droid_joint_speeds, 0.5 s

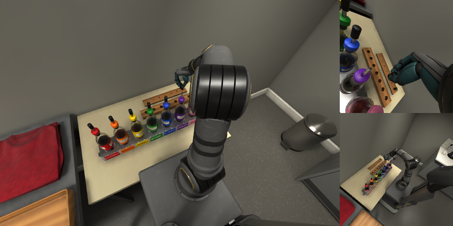R joints -6 8 -42 114 50 54 -93, 434 -132 239, 1 0 -100, 88 48 1, 5, tips 13 28 104, 17 47 105, 3 47 105. Torso joints 534. Base. Camera 4 128 734, 51 -24 -83, -43 -90 0

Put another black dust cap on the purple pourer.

[0.01, -0.65, 0.16, 0.19, -0.62, 0.06, 0.53, 1.00, 0.000, 0.000, 0.000, 0.000, 0.000, 0.000, 0.000, 0.000, 0.000, 0.000, 0.000, 0.000, 0.000]
